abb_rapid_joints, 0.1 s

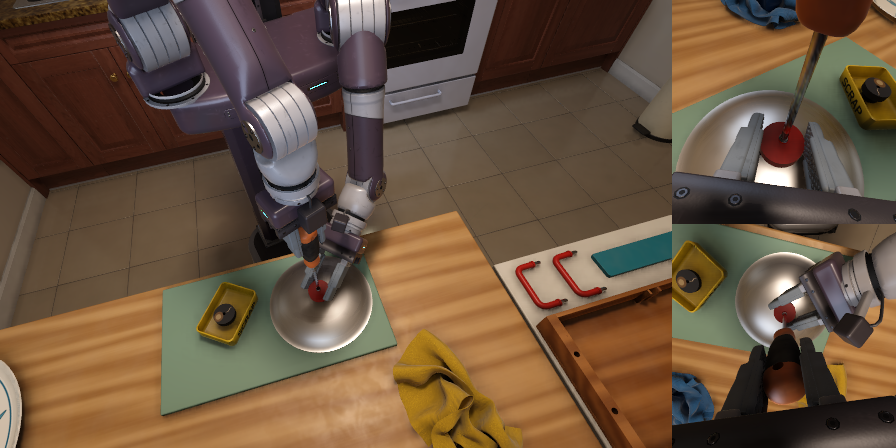R joints -11 24 24 90 0 42 1, 465 -109 235, 0 0 -100, -17 99 0, 32. L joints -23 39 76 49 137 47 12, 469 -107 70, 44 -73 -51, -86 -52 -1, 40. Torso joints 768. Base. Camera 768 -190 693, -54 24 -81, 47 88 -5
T_ROB_R: MoveAbsJ [-11.1,23.8,24.3,90.1,0.4,41.8,0.9], vmax, fine, tool0;
T_ROB_R: g_MoveTo 32.3;
T_ROB_L: MoveAbsJ [-23.2,39.0,76.4,48.7,136.8,46.8,12.2], vmax, fine, tool0;
T_ROB_L: g_MoveTo 40.1;
Set_torso [768.5];
Set_base [0.0,0.0,0.0];

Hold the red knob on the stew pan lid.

T_ROB_R: MoveAbsJ [-11.2,23.8,24.5,90.1,0.4,41.4,29.0], vmax, fine, tool0;
T_ROB_R: g_MoveTo 0.0;
T_ROB_L: g_MoveTo 30.2;
Set_base [0.0,-0.2,0.0];
